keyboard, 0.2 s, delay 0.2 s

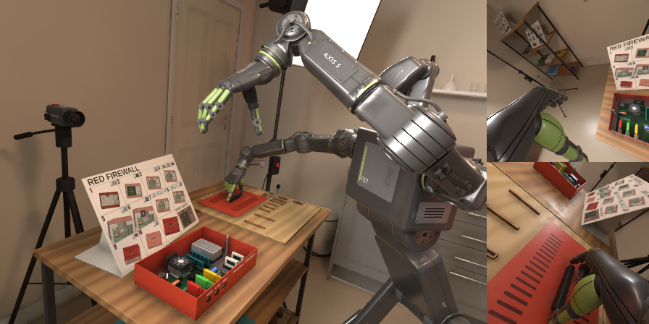R 15 530 1364, 0 100 0, -51 0 -86, 72, tips 15 -12 123, 15 106 124, 6 43 75, -10 40 66, -22 39 59. L -14 90 617, 0 100 0, 97 0 23, 96, tips 15 12 123, 21 -106 124, 4 -106 125, -13 -107 122, -28 -104 102. Base. Camera 568, 3 25 97, 99 -11 0

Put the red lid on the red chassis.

R> x25 thumb 0 2 0 index 0 -3 1 middle 0 0 -1
